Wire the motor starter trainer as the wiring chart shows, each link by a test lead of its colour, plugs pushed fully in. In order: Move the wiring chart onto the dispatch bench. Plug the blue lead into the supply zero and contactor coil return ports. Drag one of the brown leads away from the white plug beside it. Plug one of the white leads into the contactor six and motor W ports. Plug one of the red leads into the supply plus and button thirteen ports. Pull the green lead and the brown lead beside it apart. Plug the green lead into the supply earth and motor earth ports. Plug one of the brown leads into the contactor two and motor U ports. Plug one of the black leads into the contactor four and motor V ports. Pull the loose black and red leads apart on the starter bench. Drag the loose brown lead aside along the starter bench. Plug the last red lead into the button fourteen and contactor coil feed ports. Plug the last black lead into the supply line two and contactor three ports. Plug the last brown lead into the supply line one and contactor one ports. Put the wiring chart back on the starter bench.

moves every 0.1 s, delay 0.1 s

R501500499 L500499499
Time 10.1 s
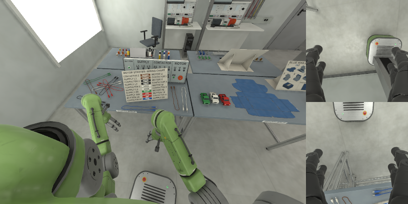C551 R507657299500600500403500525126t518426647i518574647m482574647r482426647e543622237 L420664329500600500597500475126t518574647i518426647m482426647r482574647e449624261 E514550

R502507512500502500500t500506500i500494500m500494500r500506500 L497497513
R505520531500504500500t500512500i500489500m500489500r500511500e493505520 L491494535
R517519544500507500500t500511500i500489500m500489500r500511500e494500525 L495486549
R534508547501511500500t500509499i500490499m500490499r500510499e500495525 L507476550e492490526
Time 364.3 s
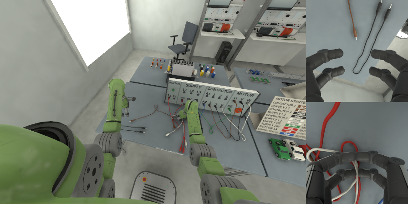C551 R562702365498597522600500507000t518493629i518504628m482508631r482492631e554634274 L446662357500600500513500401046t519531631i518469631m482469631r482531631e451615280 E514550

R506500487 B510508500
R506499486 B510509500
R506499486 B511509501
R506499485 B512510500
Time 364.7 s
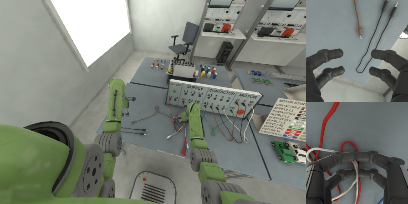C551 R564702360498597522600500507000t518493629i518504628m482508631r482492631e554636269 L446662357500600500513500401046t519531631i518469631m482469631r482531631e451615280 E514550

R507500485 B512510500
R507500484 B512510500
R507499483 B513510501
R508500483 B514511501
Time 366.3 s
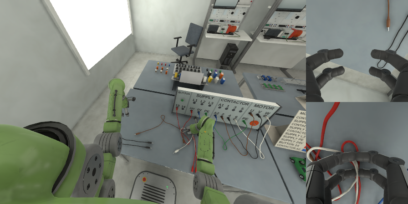C551 R576702333498597523600500506000t518493629i518504628m482508631r482492631e554644245 L446662357500600500513500401046t519531631i518469631m482469631r482531631e451615280 E514550

R506500487 B511509500
R506500487 B510508501
R506500487 B510508501
R505499488 B509507500
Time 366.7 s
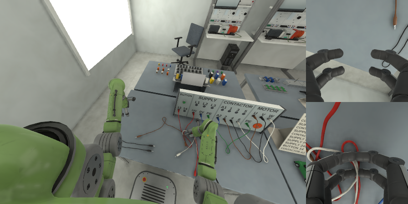C551 R579702328499597522600500506000t518493629i518504628m482508631r482492631e554644241 L446662357500600500513500401046t519531631i518469631m482469631r482531631e451615280 E514550

R504499489 B508507500
R504500490 B507506500
R504500491 B507505500
R503500493 B506504500
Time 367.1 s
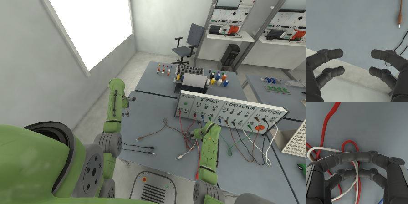C551 R581702324499597522600500506000t518493629i518504628m482508631r482492631e553645238 L446662357500600500513500401046t519531631i518469631m482469631r482531631e451615280 E514550

R503500494 B504504501
R502500495 B503503500
R501499495 B503502500
B502502500
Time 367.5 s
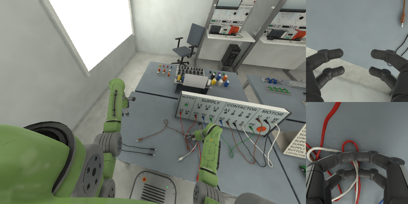C551 R581702322499597522600500506000t518493629i518504628m482508631r482492631e552645237 L446662357500600500513500401046t519531631i518469631m482469631r482531631e451615280 E514550

R501499498
hold
hold
hold
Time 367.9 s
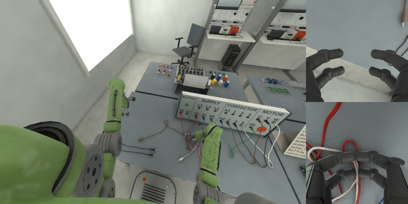C551 R582702321499597522600500506000t518493629i518504628m482508631r482492631e552645236 L446662357500600500513500401046t519531631i518469631m482469631r482531631e451615281 E514550

hold
hold
R500501499497500500500 L523504501500501500500
R500502499495500500500 L547509502500502500500
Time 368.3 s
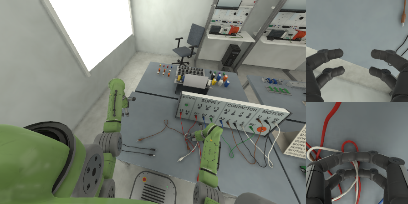C551 R582702322499598522600500506000t518493629i518504628m482508631r482492631e552645237 L447662357500600500513500401046t519531631i518469631m482469631r482531631e450615281 E514550

R500503500494500500500 L559511502500503500500
R501503500493500499500 L559510503
R501503500493500499500 L559509503500502499500
R499502499493500500500t500505498i500492496m500489494r500511494 L559510502500503499500
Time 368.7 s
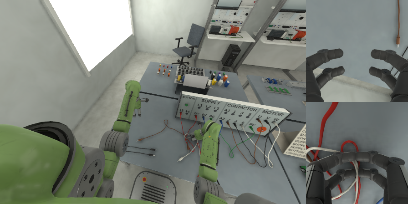C551 R582703322499599513600500506000t518493629i518504628m482508631r482492631e553644241 L470667358499600500510500401046t519531631i518469631m482469631r482531631e457615283 E514550

R499502499493500500500t500502499i500496498m500492496r500507496 L558510502
R500502499494500500500e503497509 L557510503501502499500e523503514
R500502500t500503499r500508496 L558510503501503499500
R499501499498500500500i500495498 L558510503
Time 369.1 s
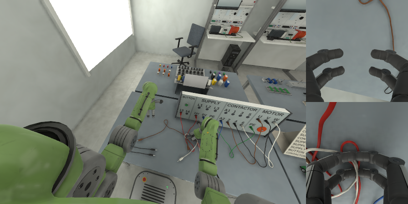C551 R582704321499600504600500506000t518492630i518504629m482509631r482491631e555642246 L495671360499600500507500400046t519531631i518469631m482469631r482531631e466615287 E514550

Rt500504498m500491495r500509495 L558510503500502499500
Rt500505497i500493496m500490494r500510494 L556512503500502499500
Rt500504498i500494497m500491495r500509495 L543519502501502499500
Rt500505497i500493496m500490494r500510494 L528525501
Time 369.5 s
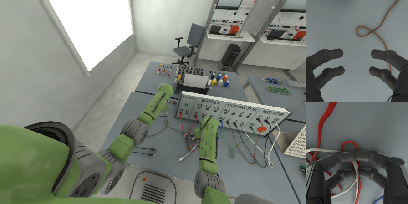C551 R581704321499600503600500506000t518493630i518504629m482509631r482491631e555642247 L518676361499600499504499400046t519531631i518469631m482469631r482531631e477613295 E514550

Ri500492495m500488493r500512493 L513519500501501499500
Rt500507496i500490494m500487492r500513492
Rt500507495i500489493m500486491r500514491
Rt500508494i500488492m500484490r500516490
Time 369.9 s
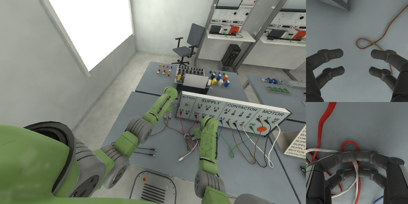C551 R581704321499600503600500506000t518493630i518504629m482508631r482492631e555642246 L524683361499600500502500400046t519531631i518469631m482469631r482531631e482614297 E514550

Rt500508495
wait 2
L498500500
hold
L499499500
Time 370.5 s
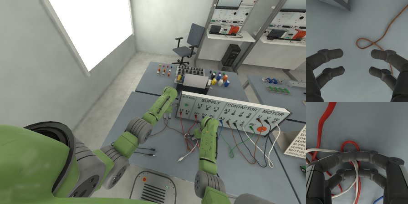C551 R581704321499600503600500506000t518493629i518504629m482508631r482492631e555642247 L524683362500600500502500400046t519531631i518469631m482469631r482531631e481614297 E514550

hold
hold
R500501499 L506515499500500492500t500493500i500504500m500506500r500494500
L513531500500500484500i500510500m500510500r500489500
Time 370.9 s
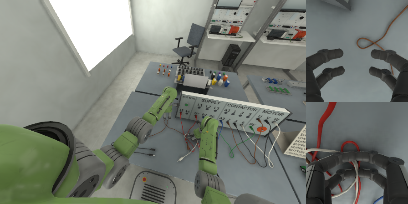C551 R581704321499600503600500506000t518493629i518504629m482508631r482492631e555642247 L524683362501600500502500400045t519530631i518469631m482469631r482531631e482614297 E514550

R500502499 L513538500500500483500i500505500m500505500r500494500
L512534501501500485500i500506500m500505500r500494500
R500502499 L507529500501500491500t500499500i500504500m500503500
L503522500t500498500
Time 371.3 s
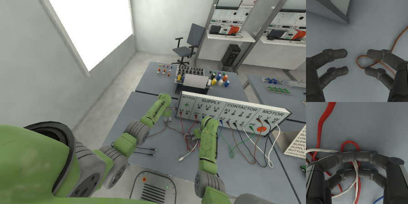C551 R582704321499600503600500506000t518493629i518504629m482508631r482492631e555642247 L530698362522598500502499400031t519524631i518477631m482477631r482522631e479621297 E514550

L501515500t500497500
L500510499t500499499i500505498m500505499r500496498
L500505499t500499500i500501500m500501500r500500499
Lt500499500r500501500
